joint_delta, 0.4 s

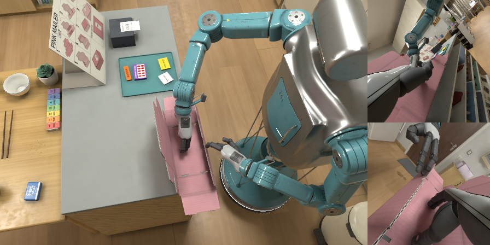R joints 81 29 -94 91 86 -42 -30, 495 -32 837, 13 -1 -99, 8 100 0, 80, tips 15 -1 124, 20 95 126, 4 94 126. L joints -6 15 -14 136 37 -62 -26, 365 72 857, 26 -30 -92, -60 70 -39, 3, tips 54 -89 71, 21 -105 124, 6 -109 124. Torso joints 285. Base. Camera 612 422 1907, -11 -44 -89, -98 18 4

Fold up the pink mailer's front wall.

R498482486480489488506502t500500500i503504499m500500500 L659480450423433321592497t500500499m493507503 B500500500
